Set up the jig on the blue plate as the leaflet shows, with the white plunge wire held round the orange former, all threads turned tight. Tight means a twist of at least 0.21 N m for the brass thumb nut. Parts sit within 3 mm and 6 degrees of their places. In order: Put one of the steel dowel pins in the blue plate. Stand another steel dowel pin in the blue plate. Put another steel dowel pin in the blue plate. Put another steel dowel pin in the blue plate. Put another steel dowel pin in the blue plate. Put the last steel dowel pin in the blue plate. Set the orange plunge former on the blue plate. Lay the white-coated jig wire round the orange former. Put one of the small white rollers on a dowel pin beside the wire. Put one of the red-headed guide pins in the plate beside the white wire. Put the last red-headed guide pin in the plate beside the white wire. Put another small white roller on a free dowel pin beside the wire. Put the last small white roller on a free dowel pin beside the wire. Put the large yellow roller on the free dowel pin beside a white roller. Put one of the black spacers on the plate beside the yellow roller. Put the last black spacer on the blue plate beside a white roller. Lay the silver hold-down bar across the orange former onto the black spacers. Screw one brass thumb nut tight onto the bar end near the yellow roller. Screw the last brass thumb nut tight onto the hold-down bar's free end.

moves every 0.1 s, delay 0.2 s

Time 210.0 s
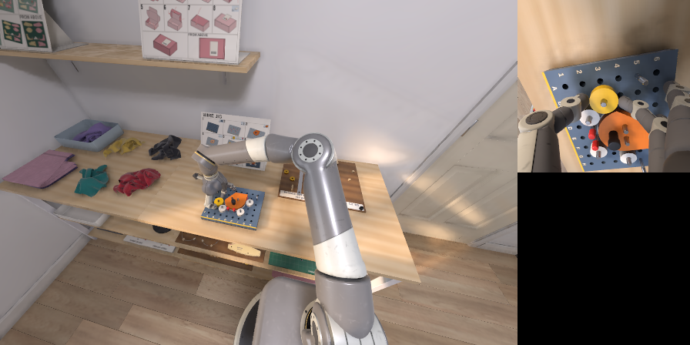C546 R451675372500600499542501591048t500464676i530599675m500535678r470599675e538573337

Ri500519487r500520487
Ri500519487r500519487
R500498499i500514490r500513490
R500486499i500508494r500508494
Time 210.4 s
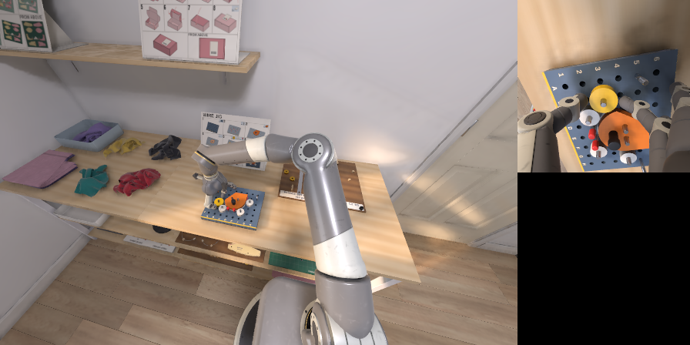C546 R451675372500600499542501591050t500462676i530615664m500535678r470616664e538573337

R503473500t500504500i500505496m500496500r500505495
R515470503t500512500m500488500
R529476506t500503499i500500499m500496499r500501499
R541485507500501500500t500502500i500500499m500498500r500501499e534486491
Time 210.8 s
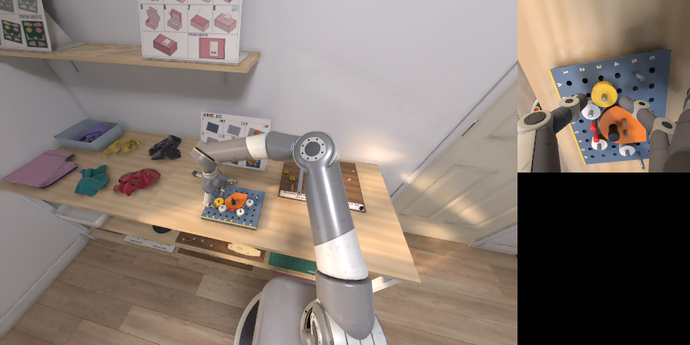C546 R453667372500600499542501591046t500464676i530624657m500533678r470623658e541568334

R547493508501500501500t500505500i500500499m500496500r500501500e540490492
R551498509t500504501m500496501e540491490
R553500509500500500500t500504500m500496500e538492488
R552500509m500497499r500499501e536493487
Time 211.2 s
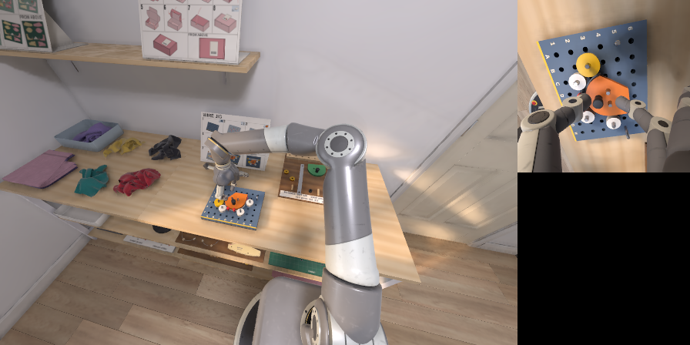C546 R471662375499600501542500591033t500470676i530620661m500527678r470625656e557562329

R552501509500500500500t500506498i500503498m500491497r500497503e535494486
R553501510501500501500t500502500i500505495m500498500r500499500e535495485
R553501510t500504499i500503497m500494499r500498502e533496484
R552501509t500499501i500504497m500504502r500502498e530497484
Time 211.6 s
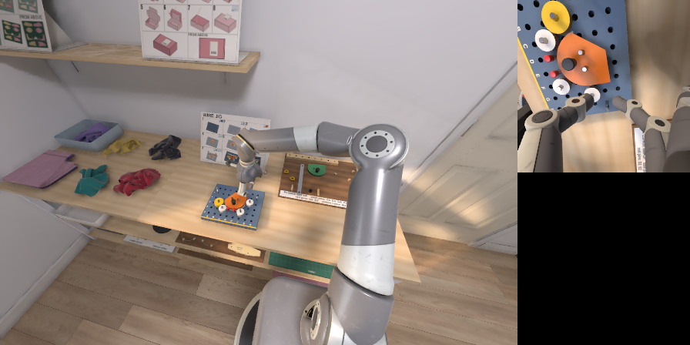C546 R494662379498600501542500591023t500475675i530620661m500520676r470624658e573559323

R552501509500501500500e529499484
R553500509m500504501e528500483
R553500509501500500500r500503497
R552501509501500501500
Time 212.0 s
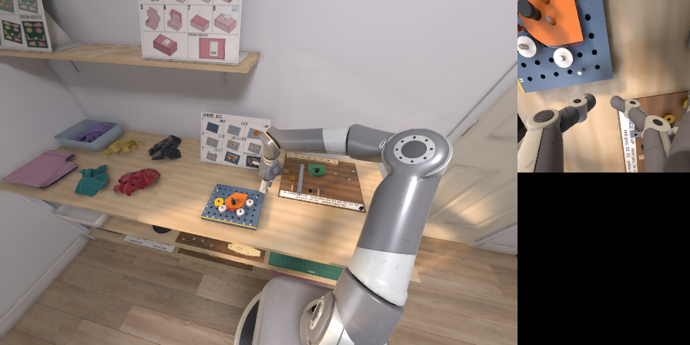C546 R521662384497600502543499590025t500474676i530624657m500523678r470622659e587559315

R552501509
R553501510e522505486
R552501510501500500500e522507487
R550503509e520506488
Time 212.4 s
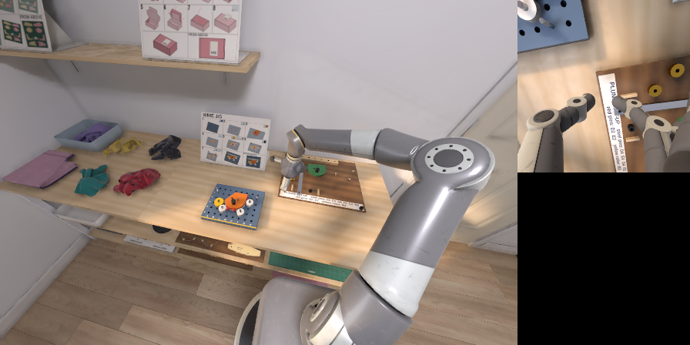C546 R544662388495600503543499590026t500474676i530625657m500523678r470623659e597559308

R548505508e517507490
R542511508500500500500r500503497
R534517507
R520523503501500500500
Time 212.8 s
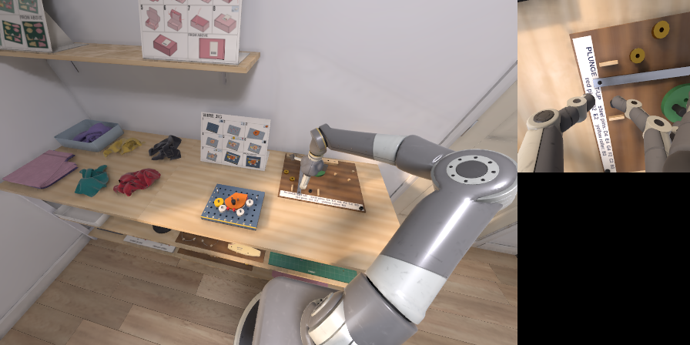C546 R565665392494600504543499590026t500474676i530625657m500523678r470623659e606563304

R507524501
R501515500
hold
hold
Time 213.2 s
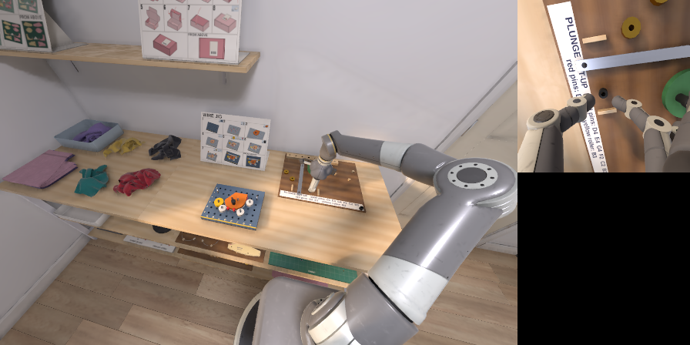C546 R571674393494600505543498590026t500474676i530625657m500523678r470622659e608568305

R500500500
hold
hold
R500503500
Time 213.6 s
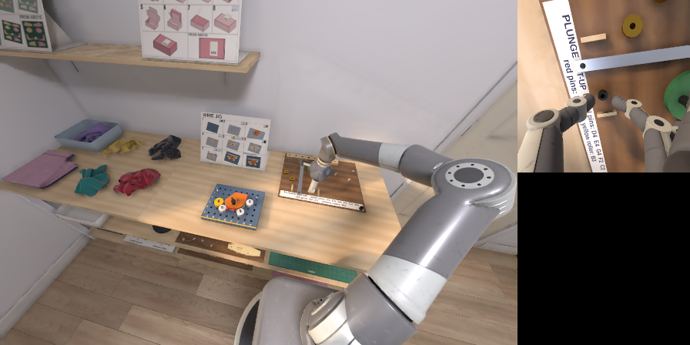C546 R571674393494600505543498590026t500474676i530625657m500523678r470622659e608568305

R500508500
R500511500
R500510499
R500507499e503506502
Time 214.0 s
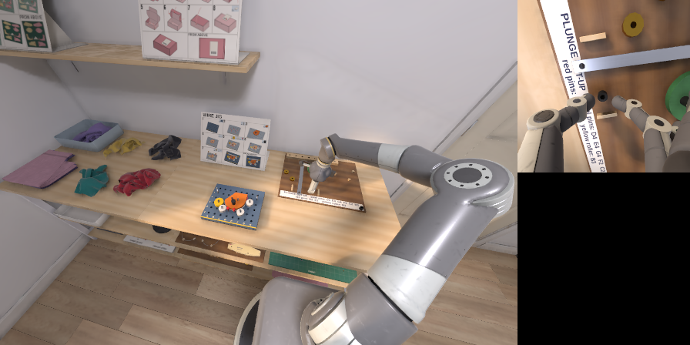C546 R571677393494600505543498590026t500474676i530625657m500523678r470622659e608569306

R500505500
hold
hold
Rt500504500m500496500r500502498
